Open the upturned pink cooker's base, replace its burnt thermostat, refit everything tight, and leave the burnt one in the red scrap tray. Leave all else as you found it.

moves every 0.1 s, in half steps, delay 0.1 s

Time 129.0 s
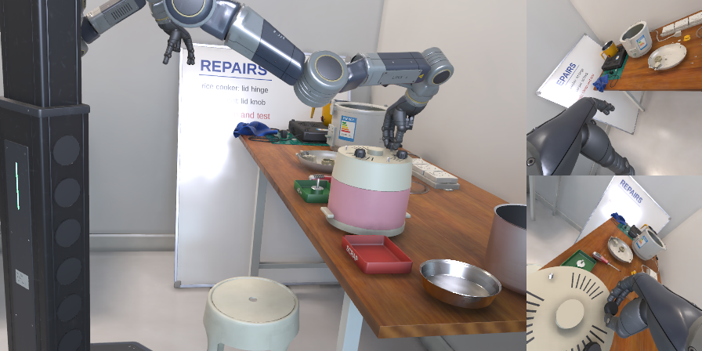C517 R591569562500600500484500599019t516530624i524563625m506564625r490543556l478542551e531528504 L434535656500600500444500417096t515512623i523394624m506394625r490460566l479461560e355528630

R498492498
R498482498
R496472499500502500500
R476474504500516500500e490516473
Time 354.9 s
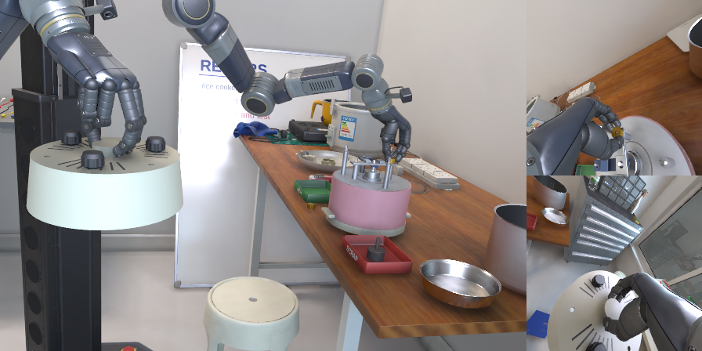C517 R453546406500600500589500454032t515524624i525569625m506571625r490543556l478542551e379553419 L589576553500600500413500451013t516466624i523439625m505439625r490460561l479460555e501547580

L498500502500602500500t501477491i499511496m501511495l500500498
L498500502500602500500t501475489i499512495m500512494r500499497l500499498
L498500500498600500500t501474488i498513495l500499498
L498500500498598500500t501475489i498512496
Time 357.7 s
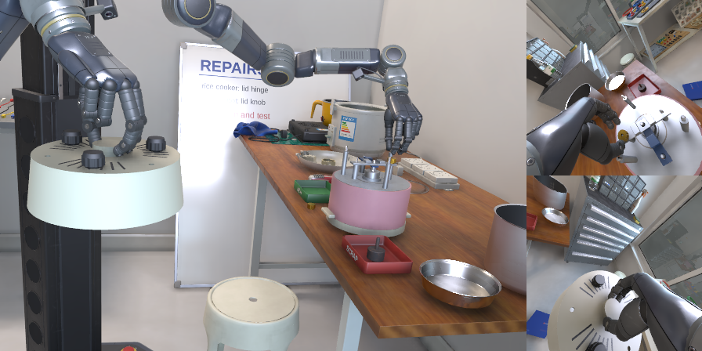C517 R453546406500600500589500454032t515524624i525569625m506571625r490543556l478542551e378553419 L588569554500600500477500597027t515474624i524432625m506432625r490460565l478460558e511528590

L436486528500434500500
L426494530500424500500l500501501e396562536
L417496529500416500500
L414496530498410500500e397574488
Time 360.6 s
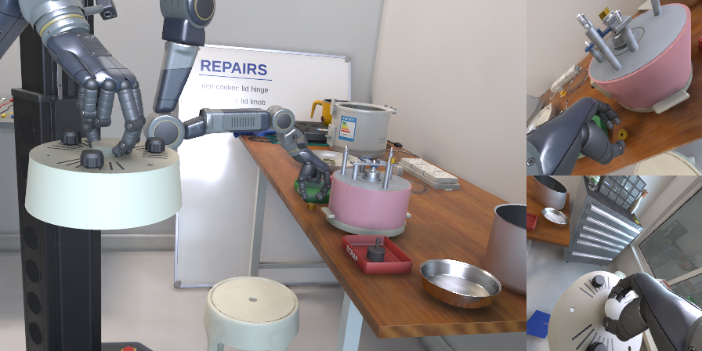C517 R453546406500600500589500454032t515524624i524569625m506571625r490543556l478542551e379553419 L544612572500600500405500470027t515474624i524432625m506432625r490460566l478461559e445570542

hold
hold
L498506502
L498512502
L498520500
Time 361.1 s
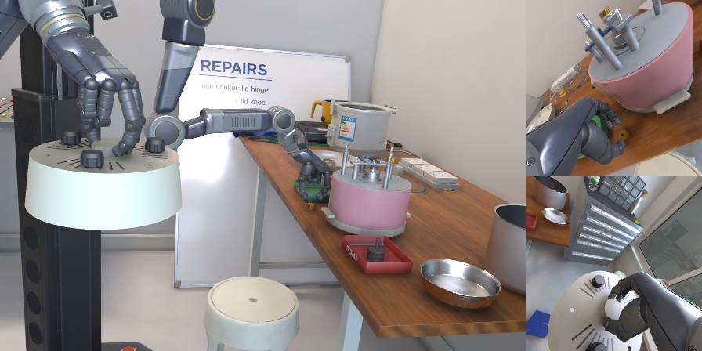C517 R453546406500600500589500454032t515524624i524569625m506571625r490543556l478542551e379553419 L544613572500600500405500470027t515474624i524432625m506432625r490460566l478461559e445570542

L500524500
L500522502
L498512502
L498506500
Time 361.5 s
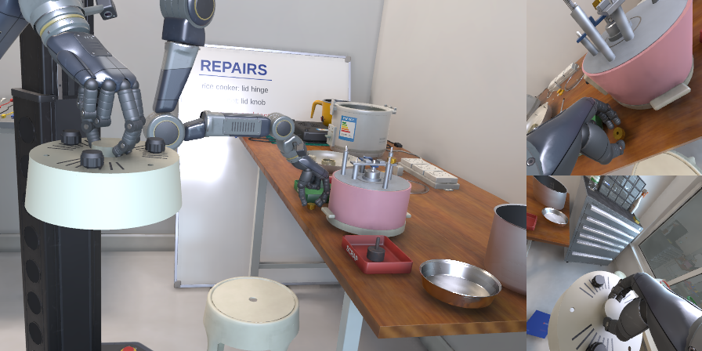C517 R453546406500600500589500454032t515524624i524569625m506571625r490543556l478542551e379553419 L544618572500600500405500470027t515474624i524432625m506432625r490460566l478461559e445570542

hold
hold
hold
Lt500497500i500504500m500504500
hold
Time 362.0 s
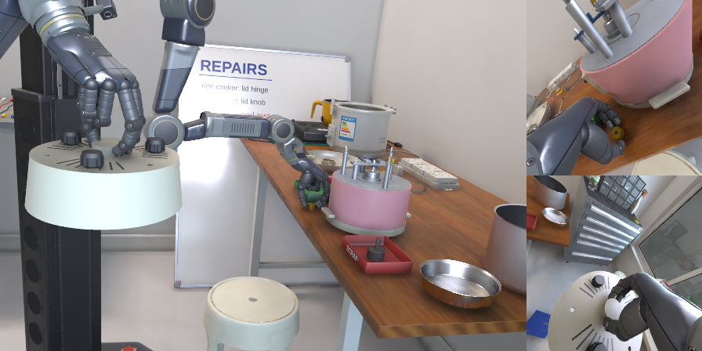C517 R453546406500600500589500454032t515524624i524569625m506571625r490543556l478542551e379553419 L544618572500600500405500470027t515474624i524432625m506432625r490460566l478461559e445569542

Lt500497500m500504500
Lt500497500i500504500m500504500
Lm500504500
Lt500497500i499503500
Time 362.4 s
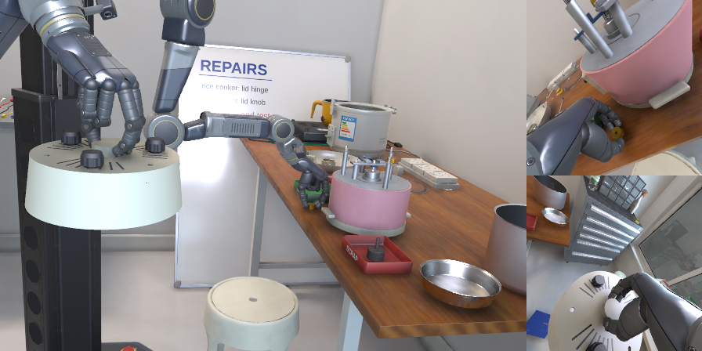C517 R453546406500600500589500454032t515524624i524569625m506571625r490543556l478542551e379553419 L544618572500600500405500470018t515470624i524437625m506437625r490460566l478461559e445569542

Lt500498500i499500500m501500500
Lt501493498i499502499m500502499r500500498l501499499
Lt501488496i499505498m500505497r500500497l501500497
Lt501488496i499506498r500500497l501500497
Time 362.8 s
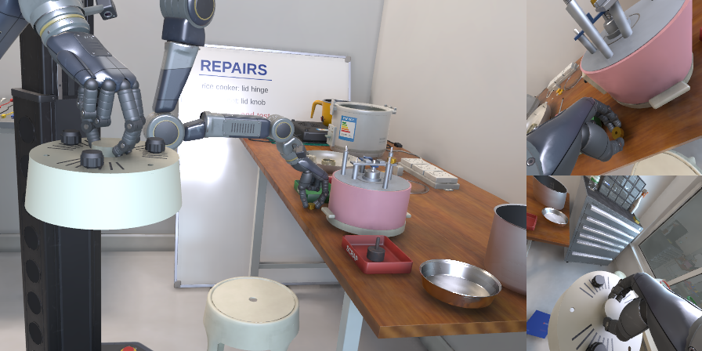C517 R453546406500600500589500454032t515524624i524569625m506571625r490543556l478542551e379553419 L544618572500600500405500470016t515469624i524438625m506438625r490460565l479461559e445569542

Rt501526492i498486496 L498494502t501488497i499507498m500506498r500500497
L498486502r500500497l501500498
L500472502r500500497l500500498
L500454502500498500500t500489497r500500497l500500498
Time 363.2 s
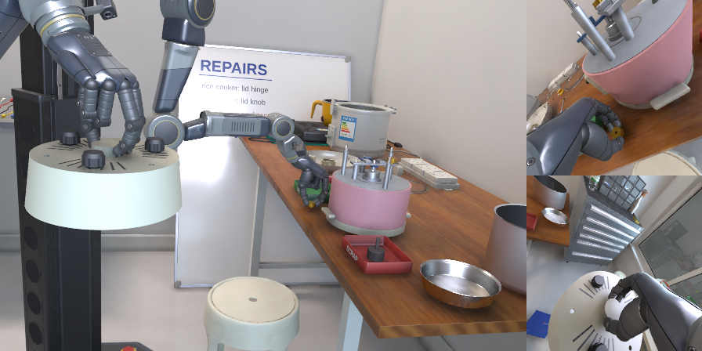C517 R453546406500600500589500454032t514524624i524569625m506571625r490543556l478542551e379553419 L544616572500600500405500470015t515468624i524438625m506439625r490460561l479461555e445569542

L502430498500492500500r500500497l500500498
L503410495500482500500
L505398495500476500500r500499498l500499498
L507394493498474500500
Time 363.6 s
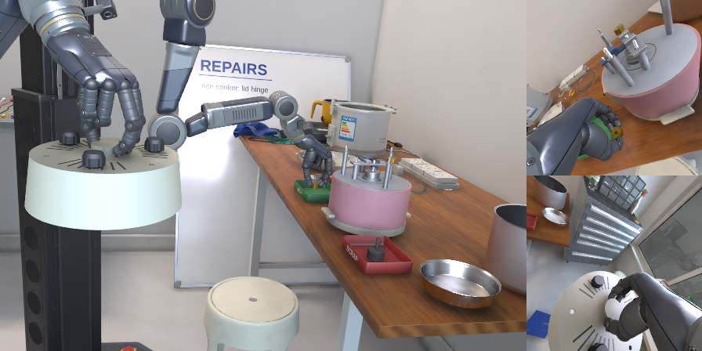C517 R453546406500600500589500454032t513524624i524569625m506571625r490543556l478542551e379553419 L545600572500600500408500461015t515468624i524438625m506439625r490460558l479461553e446570545

L507394493498474500500
L509396491500472502500r499499499l500499499
L517402481500464502500
Rt504526492 L531410467500450502500
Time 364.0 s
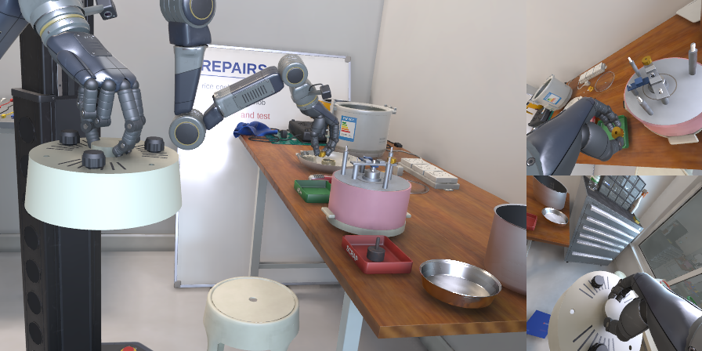C517 R453546406500600500589500454032t513524624i524569625m506571625r490543556l478542551e379553419 L547577569500600500418500442015t515468624i524438625m506439625r490459557l478459551e458570558

L535434462500450500500r500498499l500499500
L530466469500462500500
L521488477498472500500
L519490479498478498500e538494458
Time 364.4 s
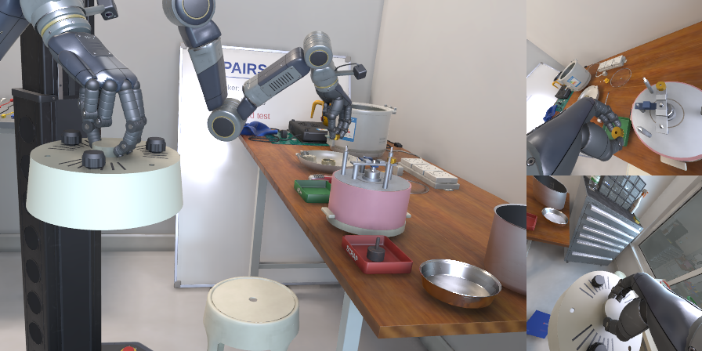C517 R453546406500600500589500454032t514524624i524569625m506571625r490543556l478542551e379553419 L554566562500600500441500419015t515468624i524438625m506439625r490457556l478458551e482564568

L519492479500478500500e526502417
L517498477500478502500e518500410
L517498477500478500500e516494421
L524500472500470500500e526484417
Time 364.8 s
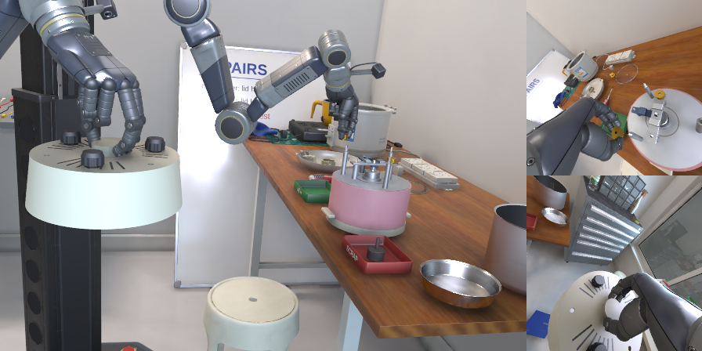C517 R453546406500600500589500454032t514524624i524569625m506571625r490543556l478542551e379553419 L558565557500600500456500410015t515468624i524438625m506439625r490457556l478458551e488563554

L540506457500452500500e541466397
L543516449500450500500e537458397
L523528464502472500500e510476434
L504532489502490500500e489498471
